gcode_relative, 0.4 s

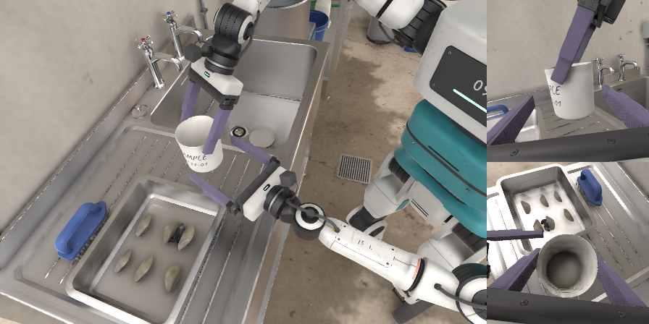R 604 -302 467, 53 11 -84, 20 -98 0, 100. L 583 -246 425, 40 -92 3, -92 -40 0, 128. Camera 677 205 982, -21 -58 -79, -90 43 -8

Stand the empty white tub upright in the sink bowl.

T1 G91 G1 X-34.5 Y-82.9 Z2.5 A-0.3 B0.0 C-6.9 S95.5
T2 G91 G1 X-18.0 Y61.1 Z35.0 A4.7 B2.8 C4.9 S127.7
